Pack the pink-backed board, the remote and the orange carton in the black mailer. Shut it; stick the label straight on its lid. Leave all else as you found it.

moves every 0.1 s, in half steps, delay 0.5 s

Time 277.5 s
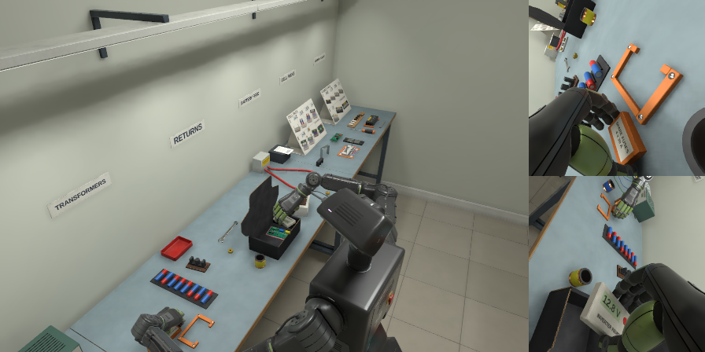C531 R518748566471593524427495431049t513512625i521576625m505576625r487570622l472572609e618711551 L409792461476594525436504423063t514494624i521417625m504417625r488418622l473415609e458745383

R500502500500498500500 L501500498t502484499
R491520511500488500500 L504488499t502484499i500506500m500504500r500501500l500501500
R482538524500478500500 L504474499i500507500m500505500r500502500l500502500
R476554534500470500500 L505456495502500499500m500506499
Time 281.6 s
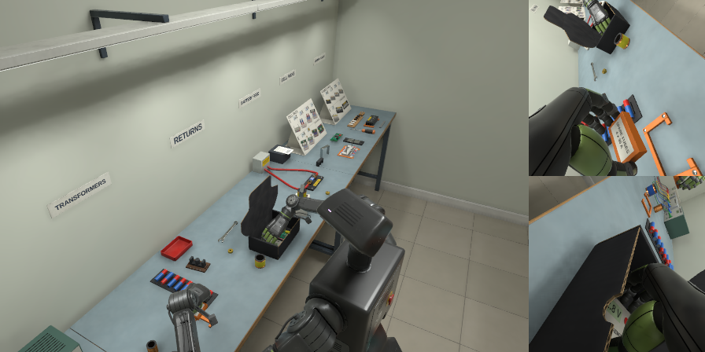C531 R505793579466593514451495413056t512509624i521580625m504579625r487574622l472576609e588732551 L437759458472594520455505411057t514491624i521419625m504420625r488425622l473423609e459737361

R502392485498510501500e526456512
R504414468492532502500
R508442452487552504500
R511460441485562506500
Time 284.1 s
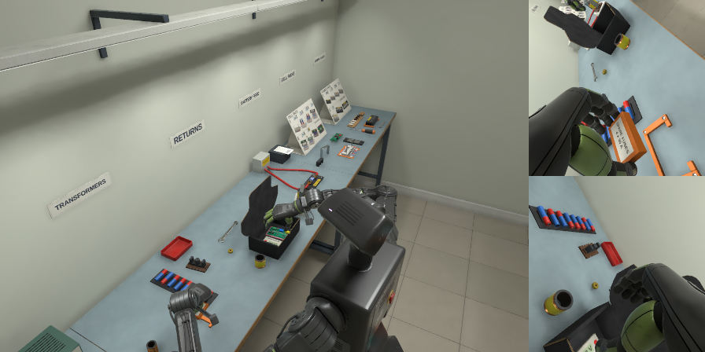C531 R510749554478595521403478498066t515506624i521587625m504587625r487587622l472589609e622712556 L439759460472594520455506411057t514491624i521420625m504420625r488426622l473423609e464737365

B495441509
B494438509
B494436510
B495435511
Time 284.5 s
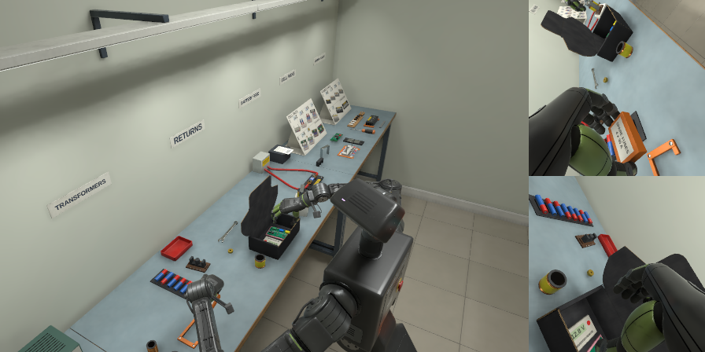C531 R520749567477595521403477496066t515506624i521587625m504587625r487587622l472589609e632712571 L451759471471594520457506410057t514491624i521420625m504420625r488425622l473423609e478737377

B495435510
B495437510
B494440510
B495442509
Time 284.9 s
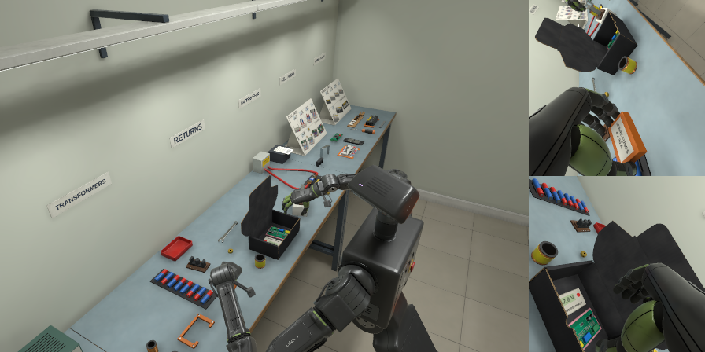C531 R534749585477595520403477493066t515506624i521587625m504587625r487587622l472589609e645712593 L467759488470594519459506409057t514491624i521420625m504420625r488425622l473423609e497737394

B495446508
B496451508
B496457507
B497464506
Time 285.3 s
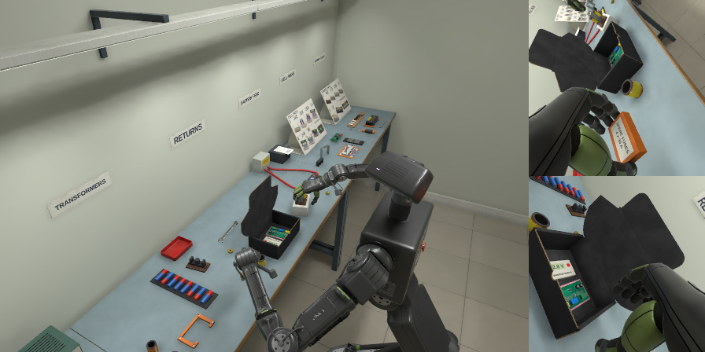C531 R546749603476595519403477491066t515506624i521587625m504587625r487587622l472589609e655712610 L482759504470594518462505408057t514491624i521420625m504420625r488425622l473423609e512737408

B497471504
B498478503
B499486502
hold
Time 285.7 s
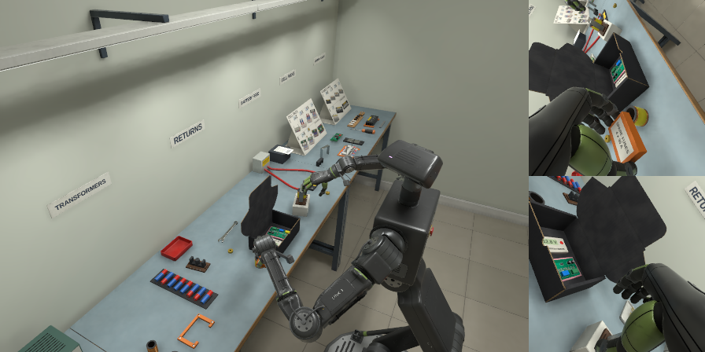C531 R558749621475595518403477488066t515506624i521587625m504587625r487587622l472589609e668712634 L497759521469594517465505407057t514491624i521420625m504420625r488425622l473423609e531737427

hold
hold
hold
hold
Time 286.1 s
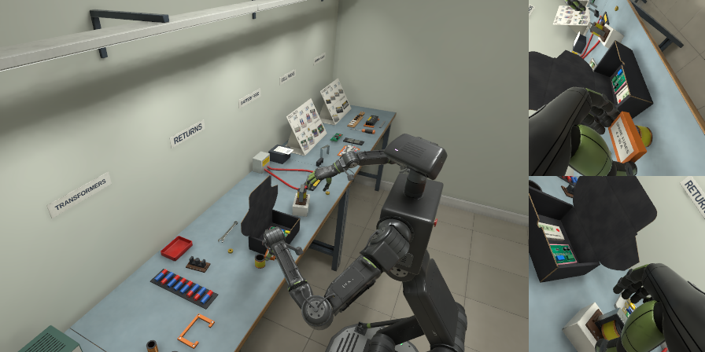C531 R563749630475595518404477487066t515506624i521587625m504587625r487587622l472589609e672712642 L503759528469594517466505406057t514491624i521420625m504420625r488425622l473423609e537737434

hold
hold
hold
hold
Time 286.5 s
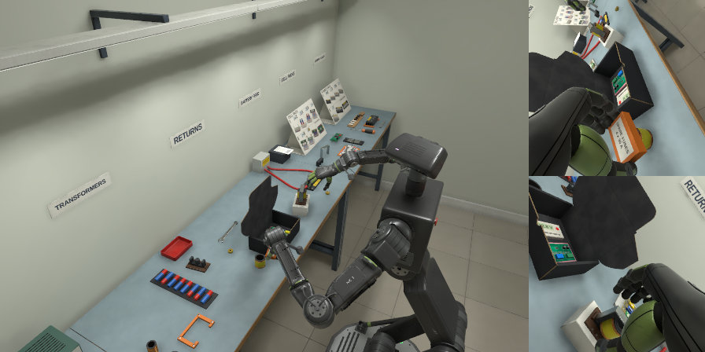C531 R563749630475595518404477487066t515506624i521587625m504587625r487587622l472589609e672712643 L503759528469594517466506406057t514491624i521420625m504420625r488425622l473423609e538737435

L505498528500504500500
L510498559500506500500
L515498591500510500500
L517498607500512500500
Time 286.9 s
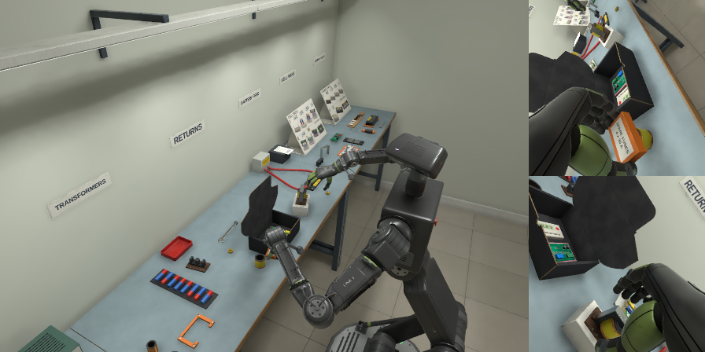C531 R564749630475595518404477487066t515506624i521587625m504587625r487587622l472589609e672712643 L504759529469594517466505406057t514491624i521420625m504420625r488425622l473423609e538737435

L518496617500512500500
L517496616501512502500
L518496605501512502500
L516496589500510500500
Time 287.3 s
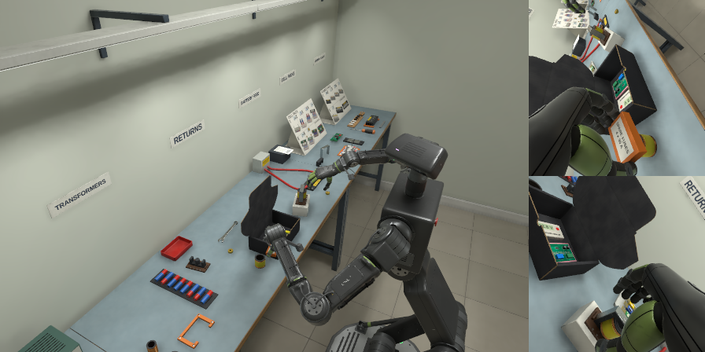C531 R563749630475595518404477487066t515506624i521587625m504587625r487587622l472589609e672712643 L505759537470594518463505407057t514491624i521420625m504420625r488426622l473424609e534740445

L512496567500506500500
L506498544502504501500
L503498520
L501498504
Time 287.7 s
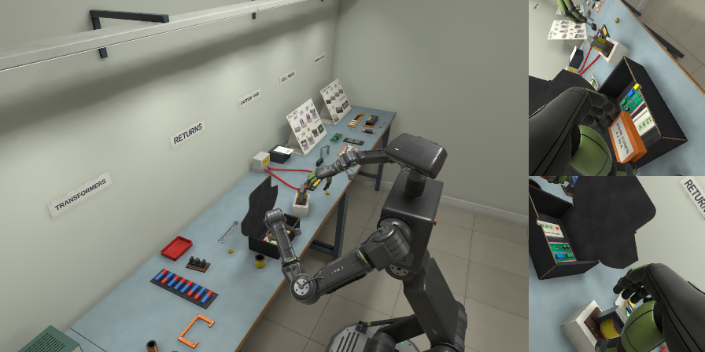C531 R563749630475595518404477487066t515506624i521587625m504587625r487587622l472589609e672712643 L508759562472594520454505411057t514491624i521420625m504420625r488426622l473424609e529741469

hold
hold
L482518509
L464540518i499507500m501505500
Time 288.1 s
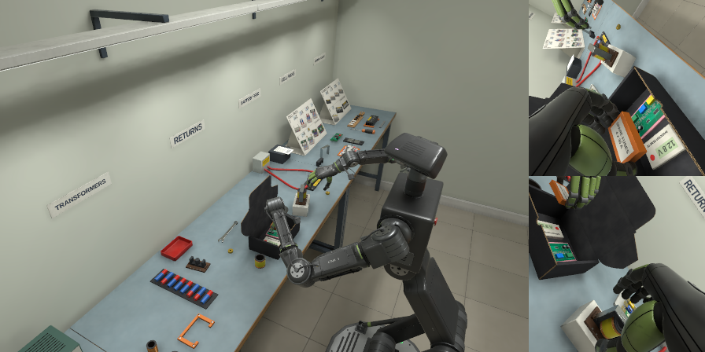C531 R564749631475595518404477487066t515506624i521587625m504587625r487587622l472589609e673712643 L510759576472594521450505413057t514491624i521420625m504420625r488426622l473424609e529740479

L465564518
L478576510
L490578503
L497568497
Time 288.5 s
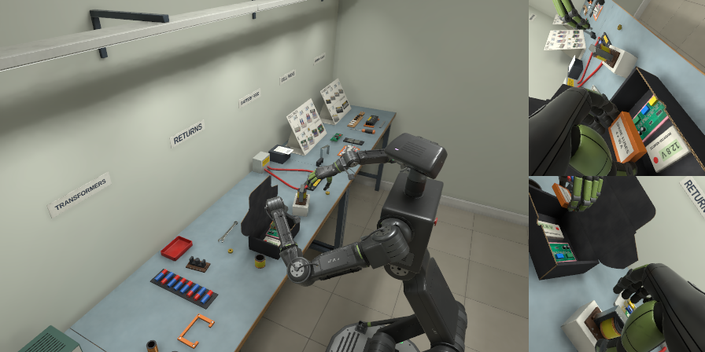C531 R564749630475595518404477487066t515506624i521587625m504587625r487587622l472589609e673712643 L510759576472594522450505413057t514491624i521420625m504420625r488426622l473424609e529740479

L501554496t501488499
L501540498
L501532498
L501530498m500505499
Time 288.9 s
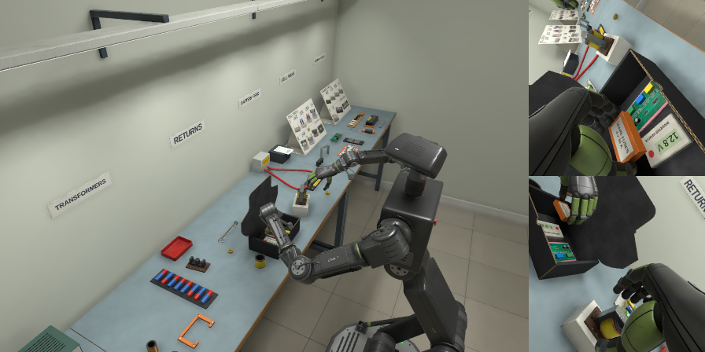C531 R563749630475595518404477487066t515506624i521587625m504587625r487587622l472589609e673712643 L503774580473594522450506413057t514491624i521419626m505419626r488426622l473424609e532744484

L501516498
hold
L501504496
hold
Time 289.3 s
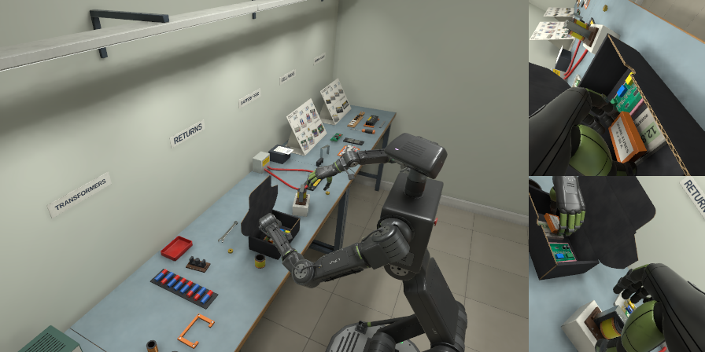C531 R564749630475595518404477487066t515506624i521587625m504587625r487587622l472589609e673712643 L503785580473594522450506413057t514491624i521419626m505419626r488426622l473424609e535748484

Rt500506500i500494500m500494500r500494500l501496500 Lt501491500i500505500m500504500
Rt500512500i500488500m500488500r500488500l501490500 L501500496t500497500i500502500m500501500
Rt500512500i500488500m500488500r500488500l500490500 Lt500501500i500499500m500499500r500499500l500499500
Rt501500500i500499500m501500500r500495500 Lt500503500i500497500m500497500r500496500l500496500
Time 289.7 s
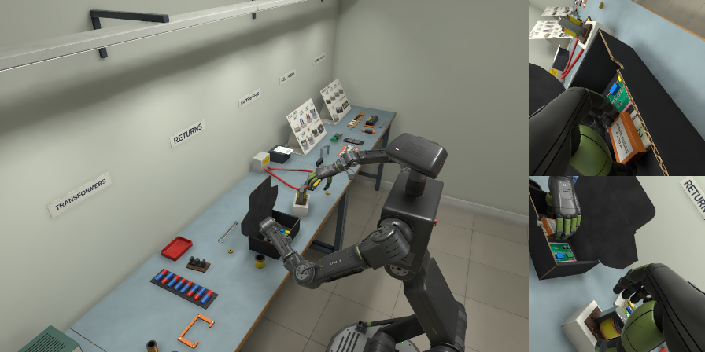C531 R564749630475595518404477487066t515506624i521587625m504587625r487587622l472589609e672712643 L503788580472594522450506413057t513492624i521419626m505420626r488426622l473424609e536749484

R497494497t501505500i500498500m500499500r500496500l500495500 L501496498t500505500i500495500m500495500r500494500l500494500
R478476489496506501500t500503500i500497500m500496500l500497500 L501476498t501507500i500491499m500490499r500485500l500488499
R453456482492514500500m500495500 L499452498t501503500m500493499r500487500
R431438475487520499500t500502500m500499500 L499430496i500496500
R415424471485524500500t500508499i500495499m500499500 L499414498t501499500l500498500
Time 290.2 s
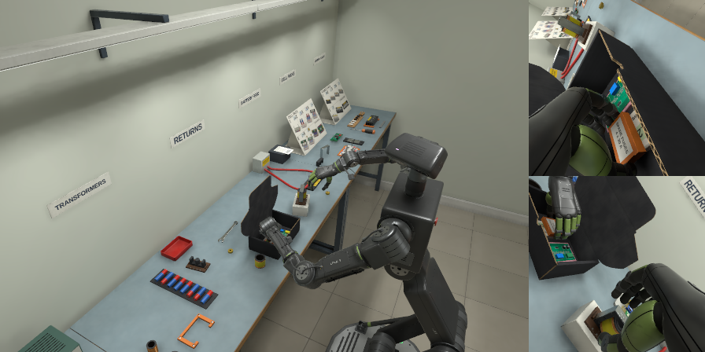C531 R563749630475595518404477487043t515517624i521575626m504576625r487575622l473579610e672712643 L503788580473594522450506413060t513493624i521418626m504418626r488425622l473423609e536749484

R409418469485526500500t500503500i500498500 L501396496499498498500
R406416468486526502500t500499500i500501500 L506394492501492496500l500498500
R406418468484528502500 L516424481503472489500l500498499
R408422467484528500500t500498500e375464468 L523462471505452482500
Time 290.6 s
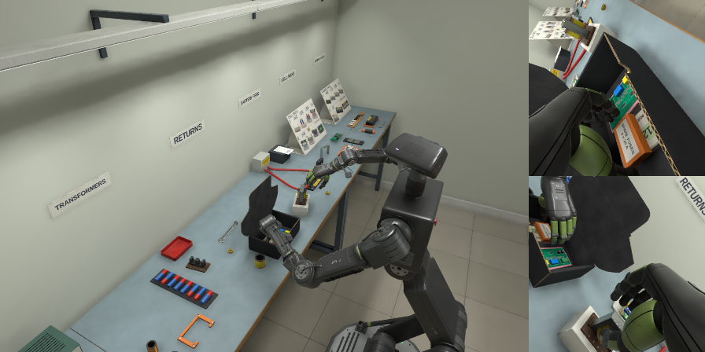C531 R557743628476596515403477494038t515520625i521573626m504573625r487573622l472575610e660715645 L503782580473594522450506413074t514498624i521409625m504409625r488410622l472411609e534746483

R404428466484528500500e381456458 L525486462506444478500
R399436465484526502500 L525492462508442475500
R401456465486524502500 L521494463508440475500
R409474469488520503500 L517494462506440476500
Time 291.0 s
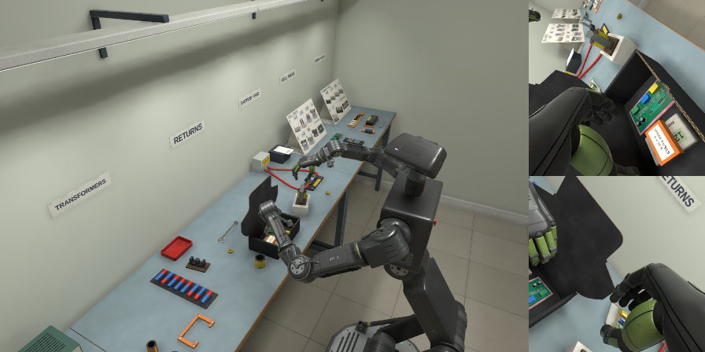C531 R537726622478597508404477516035t515522624i521571625m504573625r487573622l472575610e632714642 L504761579473594521455507411074t515498624i521409625m504409625r488409622l472409609e530740482

R430488478492516502500 L511494464506440476500
R453496486494510502500 L503494464506442476500
R478498494 L494492464508442475500
R496498499501502502500 L487492466506440478500
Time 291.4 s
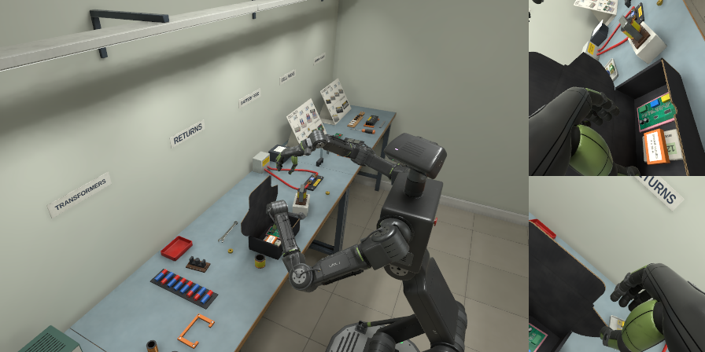C531 R515712615479598500409481537036t515521624i521572625m504573625r487573622l472575610e607704632 L509758572482597516497516401074t515498624i521409625m504409625r488409622l473410609e533746473

L478492467506440478500
L474492468506442478500
L474492468504448478500
L477492471505454480500e498498507
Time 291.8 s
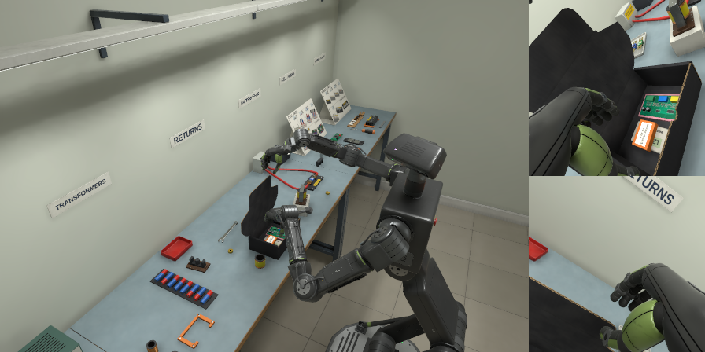C531 R501710610479598496413483547036t515521624i521572625m504573625r487573622l472575610e598701623 L510757563492599515542517411074t515498624i521409625m504409625r488409622l473410609e536751468

L482494478505464486500
L488496485502476491500
L496498493499488496500
hold
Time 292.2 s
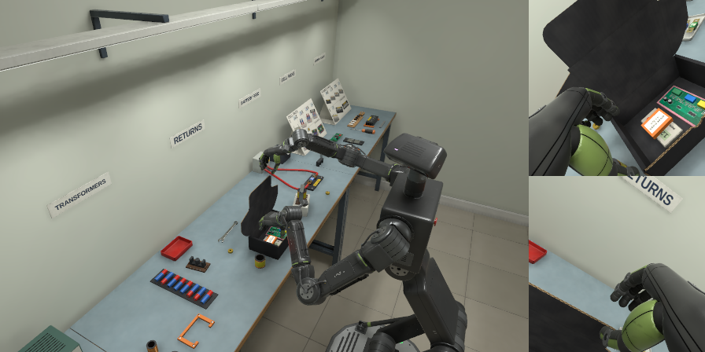C531 R501710610478598497414483548036t515521624i521572625m504572625r487573622l472575610e598701623 L506756557501598519575512435074t515498624i521409625m504409625r488409622l473410609e538753469

L502498501500500500500
hold
L502496499
hold
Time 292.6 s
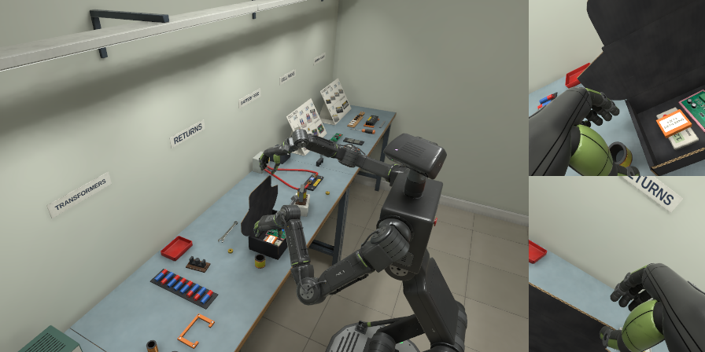C531 R501710610478598497414483548036t515521624i521572625m504572625r487573622l472575610e598702624 L501755552507597523591503459074t515498624i521409625m504409625r488409622l473410609e538753470

L504496499
L504496501
hold
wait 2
R499508502t500505500i500495500m500495500r500494500l500496500 L501506504t500486501i500511500m500512500r500512500l499510500
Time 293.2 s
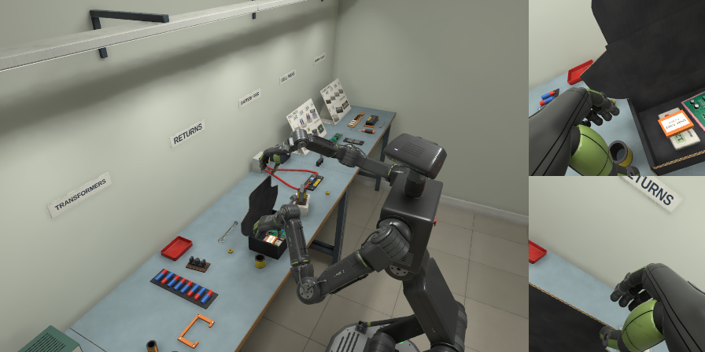C531 R501710610478598497414483548036t515521624i521572625m504572625r487573622l472575610e598702624 L502755552507597523592503460074t515498624i521409625m504409625r488409622l473410609e538753470

R495520505498500499500 L500516508
R493530506t500505500i500495500m500495500r500494500l500496500 L500526515t500489500i500511500m500510500r500510500l500505500
R493530506499500498500t500504500i500495500m500495500r500494500l500495500 L500530516500498500500t501495500i500502500m500501500l500501500
R495530505499500498500t500504500i500495500m500495500r500494500l500495500 L500530515t500499500i500503500m500502500l500501500
R497526503t500504500i500495500m500495500r500494500l500495500 L499528513t500494499i500505499m500503499
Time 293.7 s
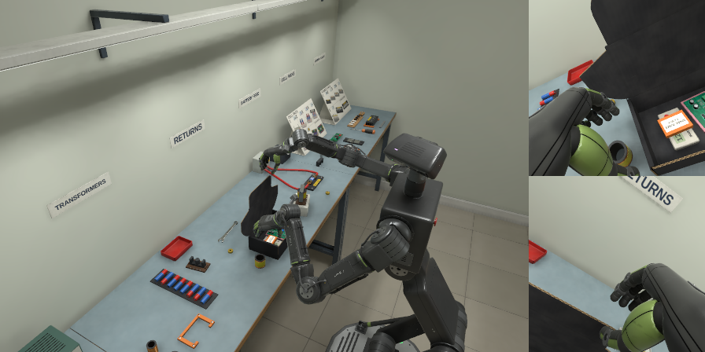C531 R501711611478598497414483548034t515522624i521571625m504571625r487571622l472574610e598702624 L502756553506597523592503460068t515495624i521412626m504412625r488412622l473413610e538753470

R501526502t500504500i500495500m500495500r500494500l500494500 L501524510t501485497i500510498m500506499
R504526499t500504500i500495500m500495500r500494500l500494500 L502520508t500501500i501500500m499500500
R504522499t499504500i500495500m500495500r500494500l500494500 L501518504
R504516499t499504500i500495500m500495500r500494500l500494500e503502503 L501516502i500495501m500498501
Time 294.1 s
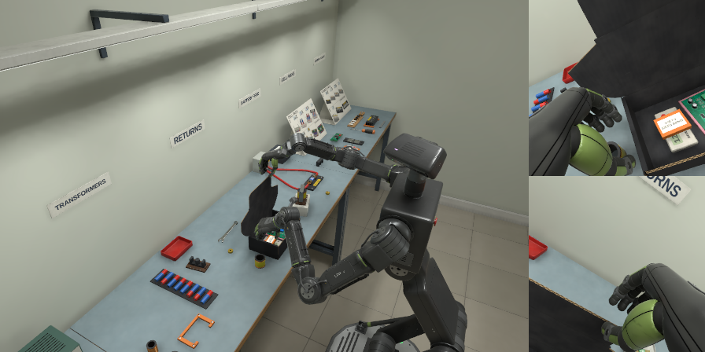C531 R499717612480598496414485548022t515528624i521565625m504565625r487564622l472569610e597704623 L501761556507597523592503460048t515484625i521421626m504421625r488422622l472419610e539755471

R502508499t500505500i500494500m500495500l500494500e502500501 L502516501
R502500499t500505500i500494500m500495500l501494499 L502518499
Rt500502500i500496500m500498500r500498499l501495499 L502518499
Rt501510496i500495497m500498498r500497499l500496500 L501516498
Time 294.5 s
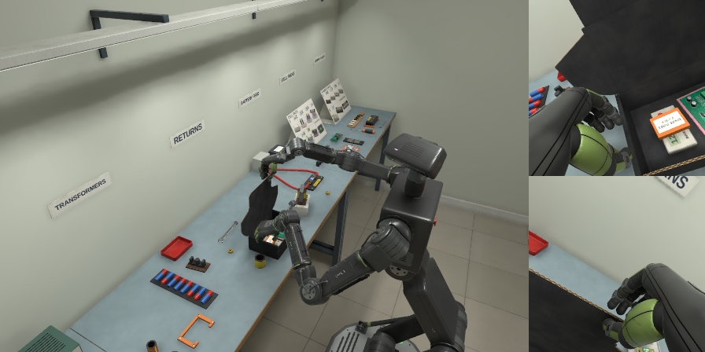C531 R499723612480598495414485548010t515533624i521558626m504558625r487555622l472561610e598709624 L501767558507597523592503461041t515480624i521425625m504423625r488422622l472420609e541757472

Rt502520492i499490495m500496497r501496498 L502514499
Rt504527487i499487493m501494496r501495498 L502518499
Rt503525488
Rt503526488i498486493m501494497l501499500 L504518499
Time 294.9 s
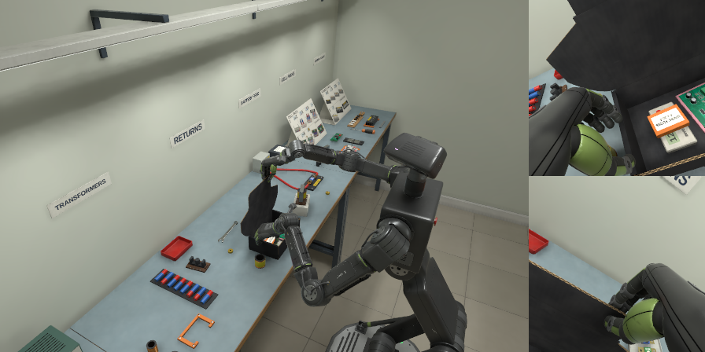C531 R499725612480598495414485548001t515537625i521552626m504553626r487552622l473553609e599709624 L501771558507597523592503461046t515483624i521423625m504423625r488422622l472420609e543758471

Rt503525489i498486494
Lt499500500
Rr501494497
Lt498500501
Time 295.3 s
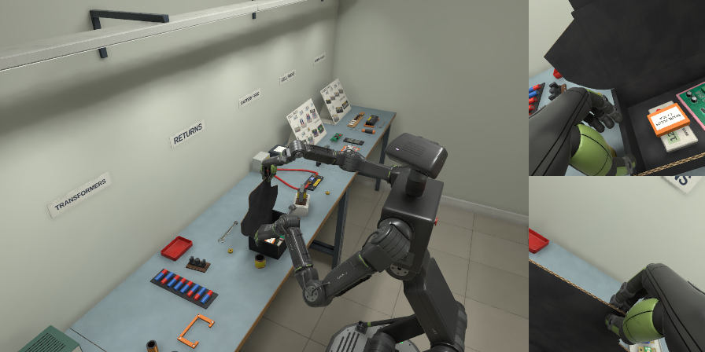C531 R499725612480598495413485548000t515539623i522552625m504552624r487551622l472551609e599709624 L501772558507597523592503461046t516484624i521423625m504423625r488422622l472420609e543758471

R503496497
R514496492505500511500
R527496484512502522500
R536500482517502533500 L504518499
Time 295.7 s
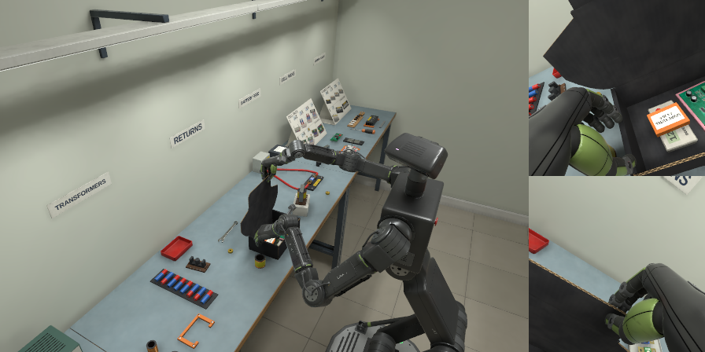C531 R499725612480598495413485548000t516539624i524551625m505552624r487551622l473550609e599709624 L501772558507597523592503460046t516484624i521423625m504423625r488422622l472420609e543758471

R536502482521500540500
R531506483521500540500
R523508485518500536500
R519514486517500531500i496485492
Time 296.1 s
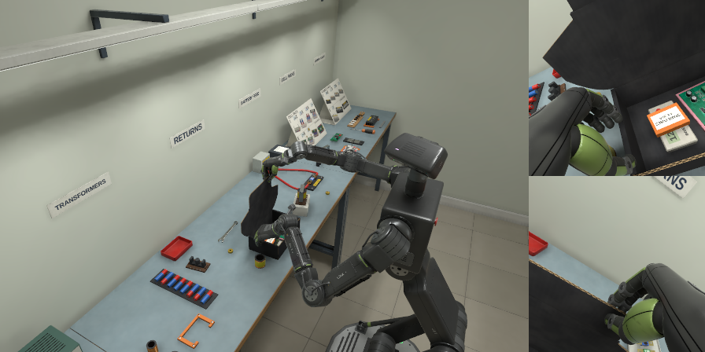C531 R501725611473596500415476547000t516539624i524551625m505552624r487551622l473550609e602712627 L501772558507597523592502460046t515484625i521423625m504423625r488422622l472420609e543758471

R515520488513500525500e529536507
R511526489513498523500
R506534490513498523500i491484492
R500544492515500523500 Lt499501500
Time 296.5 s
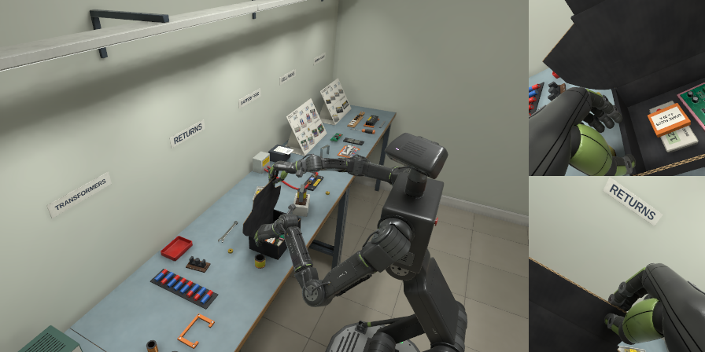C531 R506725608450585513425449542000t516539624i524552625m505552624r487551622l473550609e610719631 L501771558507597523592503460046t515484625i521423625m504423625r488422622l472420609e543758471

R494554493514500521500
R489562497512500520500i493486494r501495498 Lt499502500
R485562500512500522500 Lt499503500
R484554502512500522500t503526488i495488495r501496498e513544480
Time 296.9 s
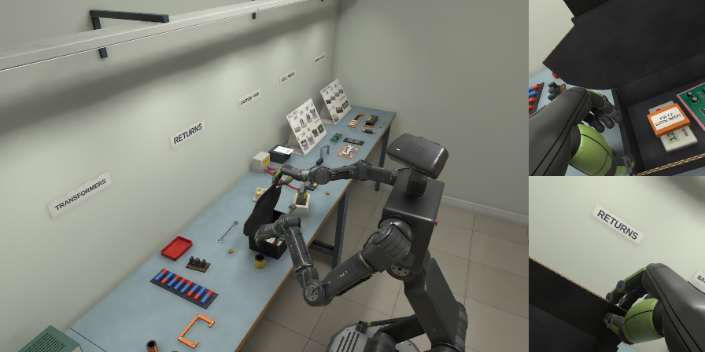C531 R510727607431569522439429535000t517539623i527552625m505552624r487551622l473550609e618729632 L501771558507597523592503460045t515483625i521423625m504423625r488422622l472420609e543758472

R486548502512500522500e509538479
R484544502512500520500e504534476
R485542504509500518500e500530477
R485536504506500515500e497524480
